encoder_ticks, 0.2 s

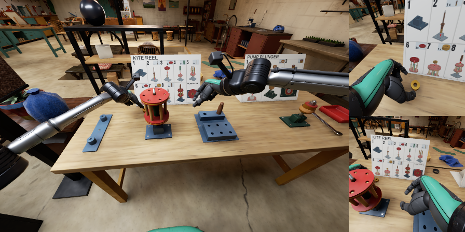R joints 126 64 -114 121 68 -44 90, 544 -129 976, 10 52 -85, 98 -17 1, 12, tips 16 28 125, 16 66 125, 6 43 74, -10 41 66, -21 40 60. L joints 75 35 -67 78 -142 57 -91, 714 136 850, 25 -44 -86, -85 -52 2, 35, tips 15 -13 124, 15 -81 126, 6 -44 74, -10 -40 66, -21 -39 60. Torso joints 196. Base. Head -5 32. Camera 170 -8 1248, 73 -7 -68, -9 -100 2
3486,2778,747,3424,2823,1547,3067,12,16,28,125,16,66,125,6,43,74,-10,41,66,-21,40,60,2897,2441,1289,2941,432,2701,1014,35,15,-13,124,15,-81,126,6,-44,74,-10,-40,66,-21,-39,60,196,0,0,2048,1991,2413

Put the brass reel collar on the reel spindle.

3486,2779,747,3425,2823,1547,3067,11,16,28,125,15,65,125,6,43,74,-10,41,66,-21,40,59,2885,2407,1275,2892,402,2663,1018,35,15,-12,124,15,-81,126,6,-43,73,-10,-40,66,-21,-39,59,196,0,0,2048,1993,2412
